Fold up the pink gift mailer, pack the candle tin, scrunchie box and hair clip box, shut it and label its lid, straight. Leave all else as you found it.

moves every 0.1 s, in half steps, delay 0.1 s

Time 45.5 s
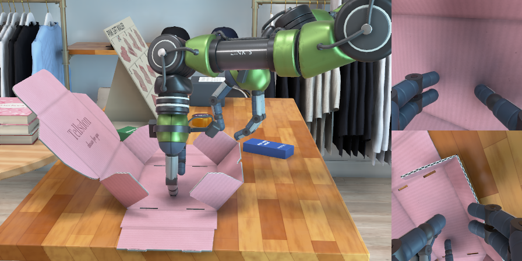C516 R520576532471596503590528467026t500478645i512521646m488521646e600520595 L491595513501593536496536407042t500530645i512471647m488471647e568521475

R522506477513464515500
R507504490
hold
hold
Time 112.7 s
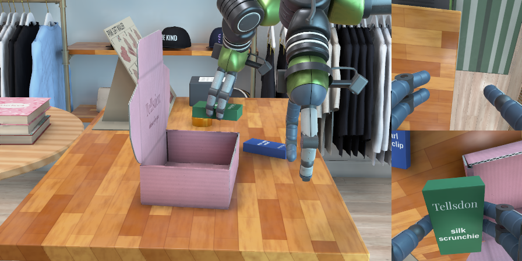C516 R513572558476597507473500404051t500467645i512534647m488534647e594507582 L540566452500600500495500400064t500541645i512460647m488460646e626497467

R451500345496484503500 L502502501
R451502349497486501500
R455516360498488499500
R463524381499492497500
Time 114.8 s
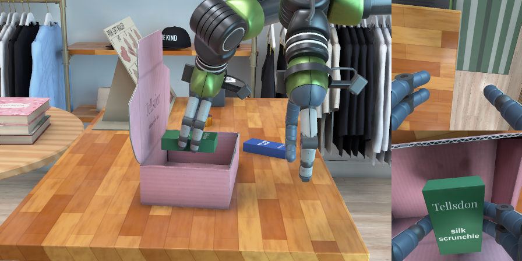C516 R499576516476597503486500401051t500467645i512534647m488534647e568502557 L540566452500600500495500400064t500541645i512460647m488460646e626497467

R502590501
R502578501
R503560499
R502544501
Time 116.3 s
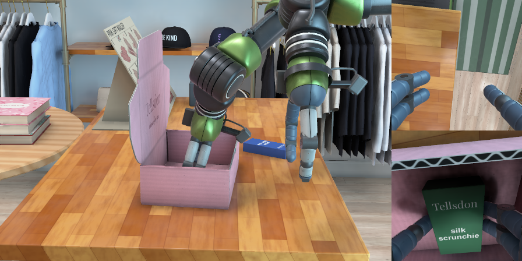C516 R500596516476597503486499401055t500464646i512536647m488536647e562498550 L540566452500600500495500400064t500541645i512460647m488460646e626497467

R502460501t500493500i500506500m500506500
R500432500i500504500m500504500
R502404501t500496500
R502390501
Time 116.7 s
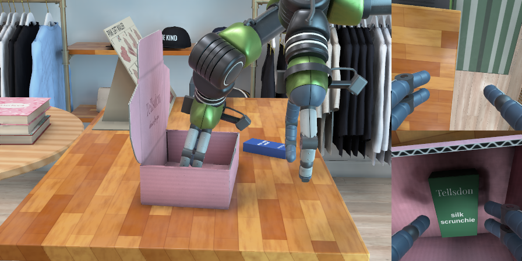C516 R499588516477597504486501401066t500458646i512541647m488541647e564500552 L540566452500600500495500400064t500541645i512460647m488460646e626497467

R502416501
R502454501
hold
hold
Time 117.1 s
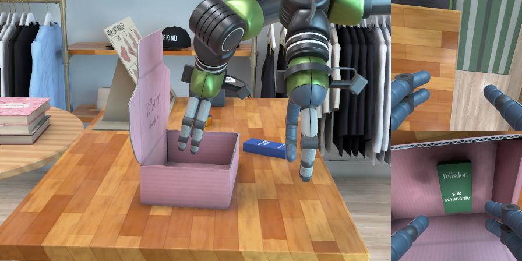C516 R499575516477597504486501401066t500458646i512541647m488541647e568502556 L540566452500600500495500400064t500541645i512460647m488460646e626497467

hold
R523486531493502501500t500501500i500499500m500499500
R546474561488504501500t500504499i500497499m500497499
R571476597483510499500t500501500i500500499m500500499
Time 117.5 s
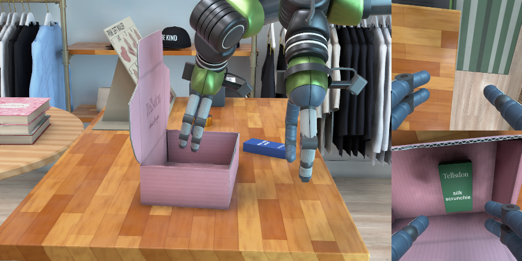C516 R501574517477597502486499401066t500458646i512541647m488541647e569503558 L540566451500600500495500400064t500541645i512460647m488460646e626497467

R584486614483514499500i500499500m500499500
R592496625484518497500i500501500m500501500
R594500624486520493500
R594502624489524490500
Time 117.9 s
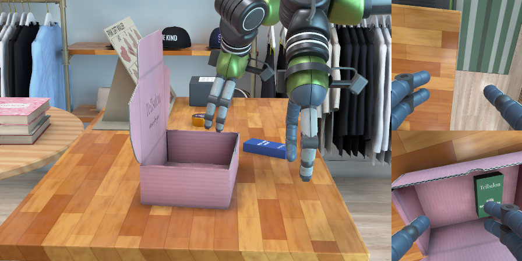C516 R514571536478597494478489403064t500459646i512540646m488540646e586507575 L540566452500600500495500400064t500541645i512460647m488460646e626497467

R593502623490526489500
R593504623493528486500
R594504621496528485500
R589510617500530482500
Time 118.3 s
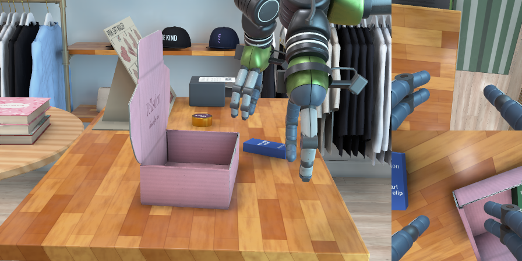C516 R530571557483598492463486408065t500458646i512540646m488540646e604506588 L540566452500600500495500400064t500541645i512460647m488460646e626497467

R581520606503530479500
R558554578508526477500
R537584548514518475500
R516576523513510482500
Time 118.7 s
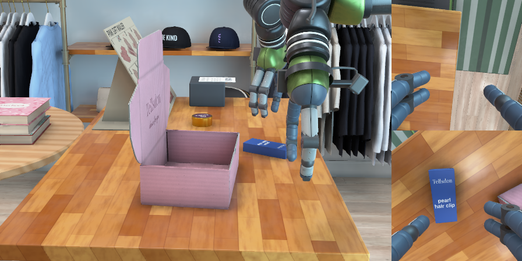C516 R543576573494600495447492416065t500458646i512540646m488540646e617503588 L540565452499600500495500400064t500541645i512460647m488460646e626497467

hold
R501516503
hold
hold
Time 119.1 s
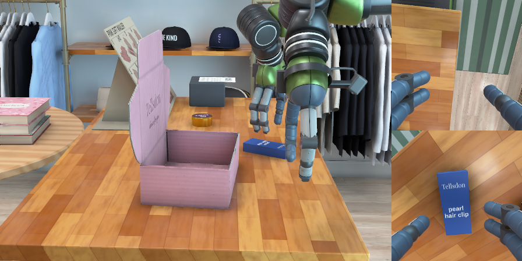C516 R544584575500600500444500417065t500458646i512540646m488540646e613504586 L540566452500600500495500400064t500541645i512460647m488460646e626497467

hold
hold
hold
R499504497
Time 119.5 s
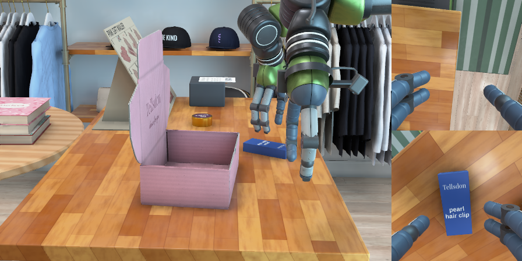C516 R544584576500600500444500417065t500458646i512540646m488540646e613504586 L540566452500600500495500400064t500541645i512460647m488460646e626497467

hold
hold
hold
R499538502
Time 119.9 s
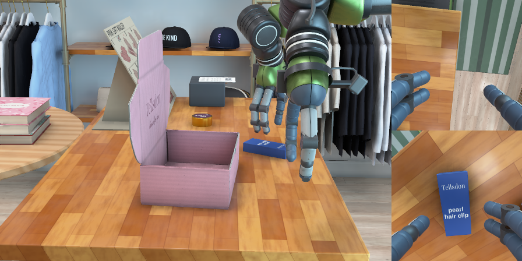C516 R544584575500600500444500417065t500458646i512540646m488540646e612504586 L540566452500600500495500400064t500541645i512460647m488460646e626497467

R498572504
R497584505
R498570504
R499542502
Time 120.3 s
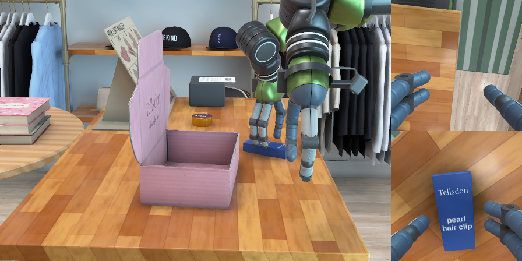C516 R544594576500600500444500417065t500458646i512540646m488540646e610505585 L540566452500600500495500400064t500541645i512460647m488460646e626497467

hold
R500508500
hold
hold
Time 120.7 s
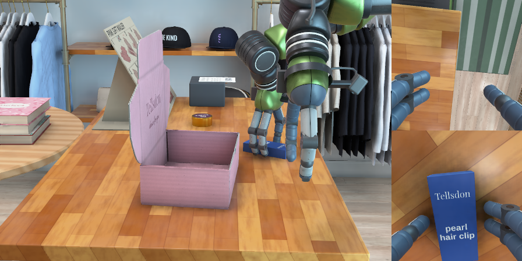C516 R544597576500600500444500417065t500458646i512540646m488540646e608505584 L540566452500600500495500400064t500541645i512460647m488460646e626497467

hold
Rt500505500i500495500m500495500
hold
Rt500505500i500495500m500495500
Rt500505500i500495500m500495500
Rt500505500i500495500m500495500
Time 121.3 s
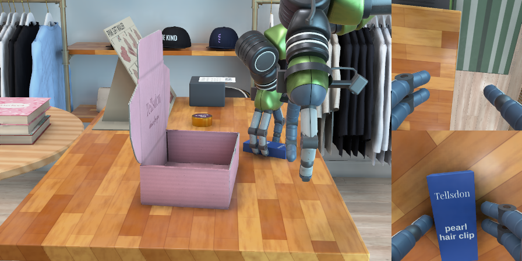C516 R543598576500600500444500417056t500463646i512536646m488536646e608505584 L540566452500600500495500400064t500541645i512460647m488460646e626497467

Rt500505500i500495500m500495500
Rt500505500i500495500m500495500
Rt500505500i500495500m500495500
Rt500505500i500495500m500495500
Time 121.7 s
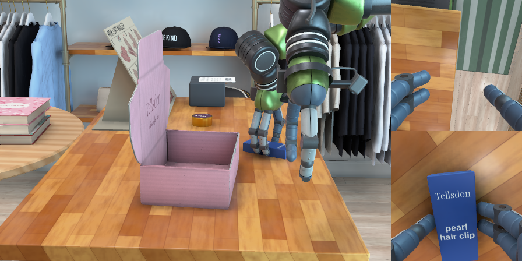C516 R544598576500600500444500417046t500468646i512531647m488531647e608505584 L540566452500600500495500400064t500541645i512460647m488460646e626497467

Rt500501500i500499500m500499500
Rt500505498i500497499m500497499
Rt500509498i500494499m500494499
Rt500511497i500493498m500493498
Rm500492498
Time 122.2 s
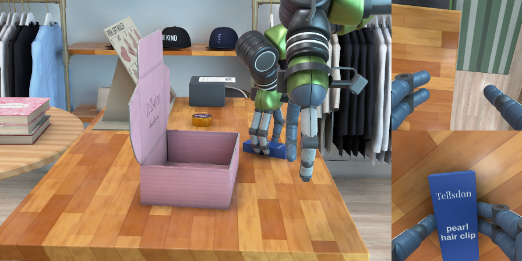C516 R544598576500600500444500417041t500471645i512529647m488529647e608505584 L540566452500600500495500400064t500541645i512460647m488460646e626497467

R500476500i500492498m500491498
R500430500
R499390497497498505500
R496372494492494512500
R482388478489486515500
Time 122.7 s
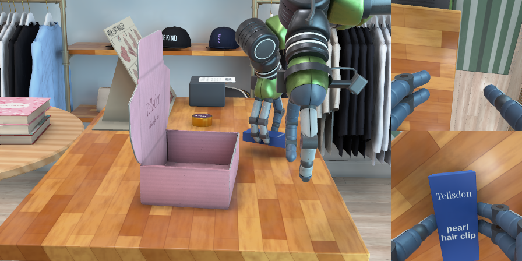C516 R543588576499600500445499417041t500471645i512529646m488529646e611504585 L540566452500600500495500400064t500541645i512460647m488460646e626497467

R459418456489478515500
R430452432492470512500
R410478414496464509500
R398492402497464505500
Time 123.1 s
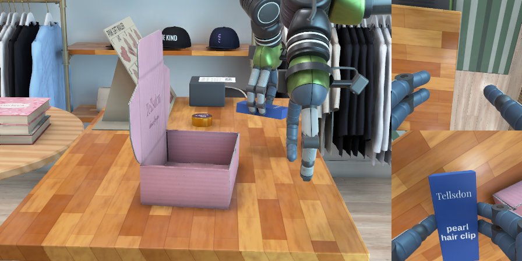C516 R538572570492599493454490412041t500471645i512529646m488529646e613504588 L540565452499600500495500400064t500541645i512460647m488460646e626497467

R394500397501464503500
R393500395503466499500
R394500395506466496500
R399508400510472493500
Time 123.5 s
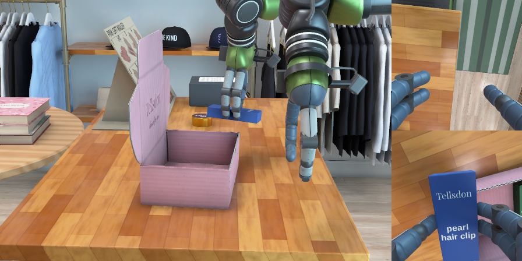C516 R520572553491599492474490404041t500471645i512529646m488529646e595507582 L540566452500600500495500400064t500541645i512460647m488460646e626497467

R408522408514480489500
R431524430512488488500
R460518459508494493500
hold
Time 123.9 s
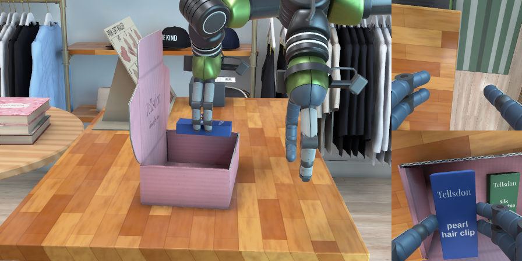C516 R504574537498600498487498401041t500471645i512529646m488529646e574506568 L540566452500600500495500400064t500541645i512460647m488460646e626497467

hold
hold
hold
hold
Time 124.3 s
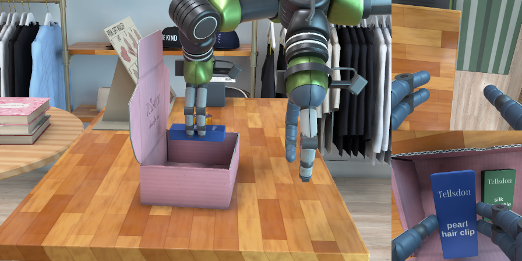C516 R502575535499600499488499401041t500471645i512529646m488529646e571505566 L540566452500600500495500400064t500541645i512460647m488460646e626497467

hold
R498540499500504500500
R498576499501506498500
R500602500
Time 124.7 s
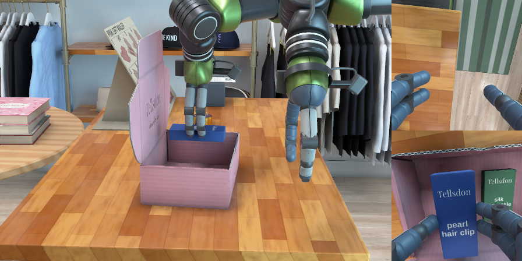C516 R502576535499600499487499401041t500471645i512529646m488529646e570505566 L540566452500600500495500400064t500541645i512460647m488460646e626497467

R502602501
R500582500
R500556496
R499532484
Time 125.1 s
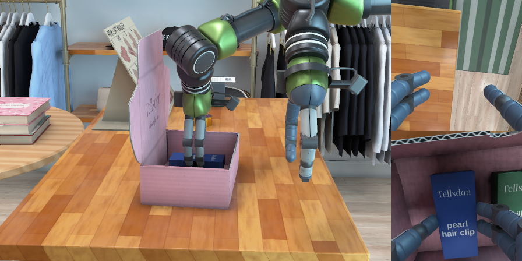C516 R502592535500600500485500401041t500471645i512529646m488529646e564502562 L540566452500600500495500400064t500541645i512460647m488460646e626497467

R497516474
R496508465
R495508463
R497508470
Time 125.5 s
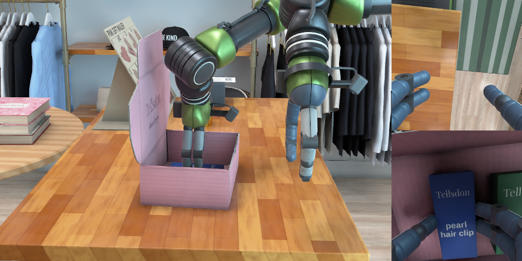C516 R501596532500600500485500401041t500470645i512528646m488528646e561501559 L540566452500600500495500400064t500541645i512460647m488460646e626497467

R499510484
hold
Rm500494499
hold
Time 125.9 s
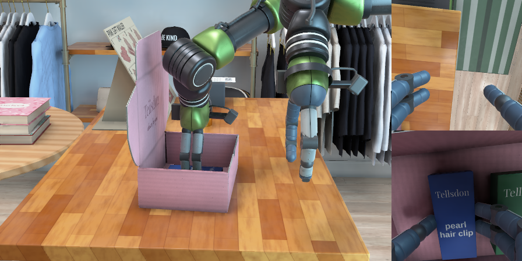C516 R501596529500600500485500401041t500469645i512527646m488527646e559499556 L540566452500600500495500400064t500541645i512460647m488460646e626497467

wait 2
Rt500506499i500497500m500497500
R504508497t500501500i500500501m500500501
R504506497t500499500i500502500m500502500
R503504499t500498500i500503500m500503500
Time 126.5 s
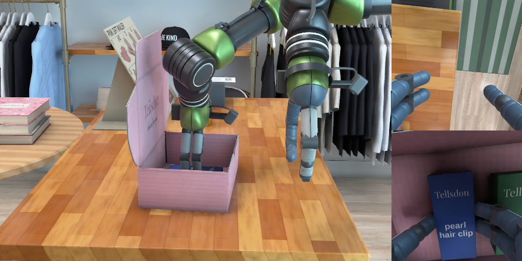C516 R501596528500600500485499401042t500468645i512528646m488527646e559499556 L540566452500600500495500400064t500541645i512460647m488460646e626497467

R503496499t500497500i500505500m500505500
R503486499t500495500i500507500m500508500
R503460499t500495500i500507500m500507500
R502432501t500497500
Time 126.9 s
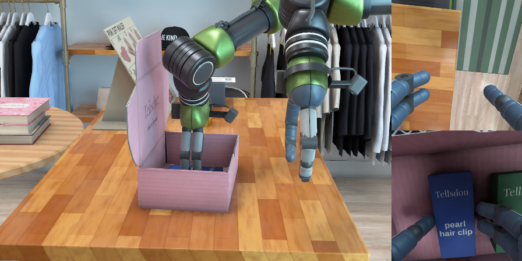C516 R501595528500600500485500401051t500464645i512533646m488533646e559500556 L540566452500600500495500400064t500541645i512460647m488460646e626497467

R502402501499498502500i500503500
R503390504496496503500i500501501m500501501
R503414504
R503452504
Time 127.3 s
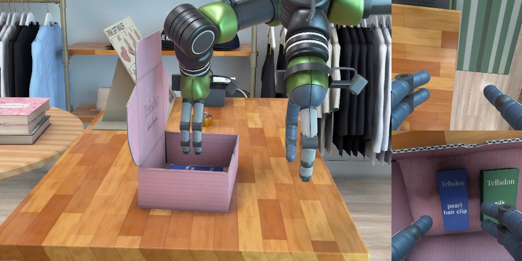C516 R501579528499600498486498401057t500462645i512536646m488536646e565502561 L540566452500600500495500400064t500541645i512460647m488460646e626497467

hold
hold
hold
hold
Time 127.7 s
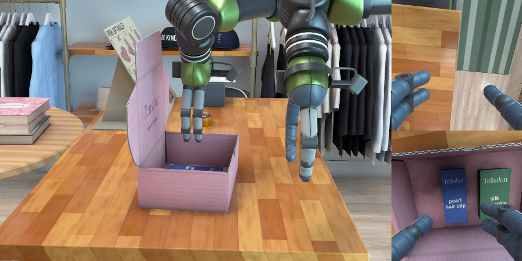C516 R501575528499600498487498401057t500462645i512536647m488536647e567503562 L540566452500600500495500400064t500541645i512460647m488460646e626497467

hold
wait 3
R505488542498498504500t500492500i500509500m500509500
R507476585t500491500
R510478630
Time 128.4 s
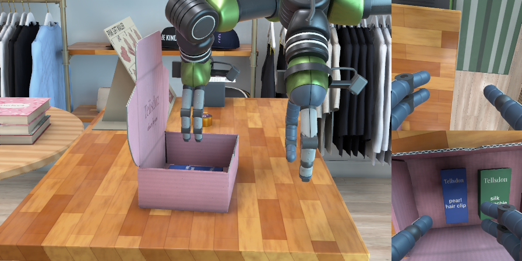C516 R501574529498600498487498401059t500461645i512537647m488537647e568504563 L540566452500600500495500400064t500541645i512460647m488460646e626497467

R510488653501502498500
R511498664504502497500
R510502668
R510502668
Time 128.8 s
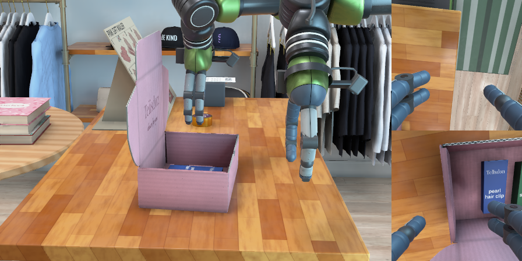C516 R502571553499600497487497401074t500454645i512545647m488545647e578507573 L540566452500600500495500400064t500541645i512460647m488460646e626497467

R510502668
R510502668
R512502669504502500500
R512502669
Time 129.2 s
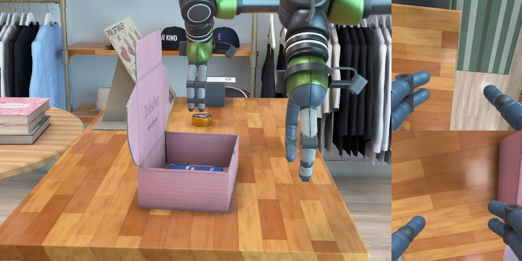C516 R503571581499600497487497401074t500453645i512545647m488545647e586507578 L540566452500600500495500400064t500541645i512460647m488460646e626497467

R510504668
R509504670
R508504667
R508508663
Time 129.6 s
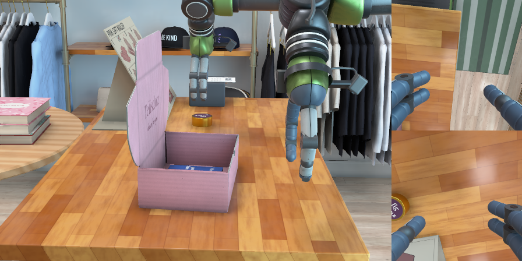C516 R505571609499600498486498401074t500453645i512545647m488545647e587507579 L540566452500600500495500400064t500541645i512460647m488460646e626497467

R508518652
R507554618
R503584579
R501578540
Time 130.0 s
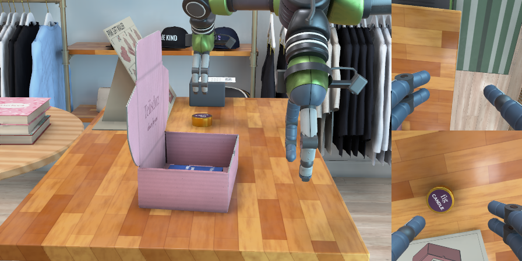C516 R506574634499600498486498401074t500453645i512545647m488545647e582507582 L540566452500600500495500400064t500541645i512460647m488460646e626497467

hold
hold
hold
hold
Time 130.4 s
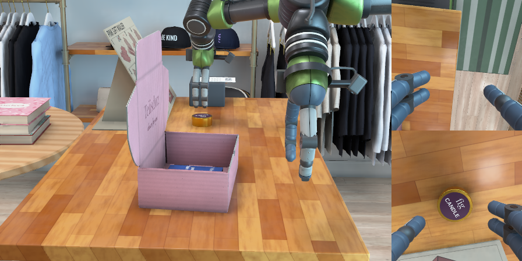C516 R506584639499600499486499401074t500453645i512545647m488545647e578506584 L540566452500600500495500400064t500541645i512460647m488460646e626497467

hold
hold
R500540500503500499500
R499572502
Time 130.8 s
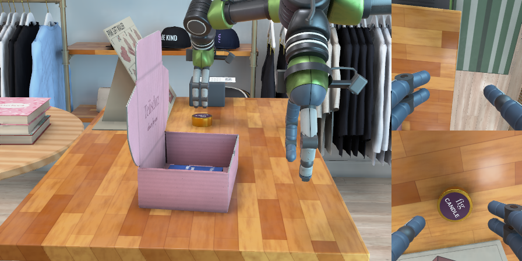C516 R506584639499600499486499401074t500453645i512545647m488545647e578507584 L540566452500600500495500400064t500541645i512460647m488460646e626497467

R501584503
R498568504
R502542501
R500520500
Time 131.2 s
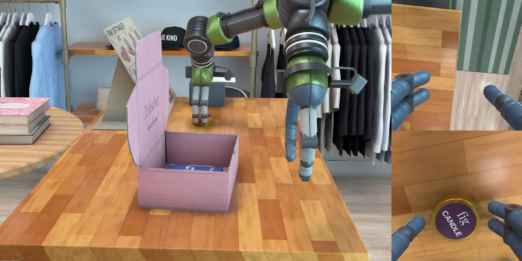C516 R506596640500600500486500401074t500453645i512545647m488545647e574506586 L540566452500600500495500400064t500541645i512460647m488460646e626497467

hold
hold
hold
hold
Rt500506500i500495500m500495500
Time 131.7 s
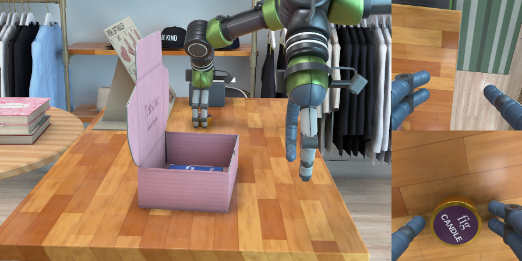C516 R506598640500600500486500401074t500453645i512545647m488545647e573506587 L540566452500600500495500400064t500541645i512460647m488460646e626497467

hold
Ri500495500
Rt500505500i500495500m500495500
Rt500505500i500495500m500495500
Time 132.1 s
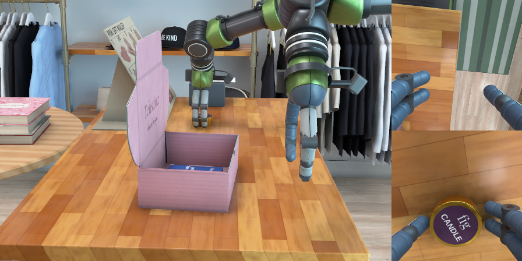C516 R506598640500600500486500401065t500459645i512540647m488541647e573506587 L540566452500600500495500400064t500541645i512460647m488460646e626497467

Rt500505500i500495500m500495500
Rt500505500i500495500m500495500
Rt500505500i500495500m500495500
Rt500505500i500495500m500495500
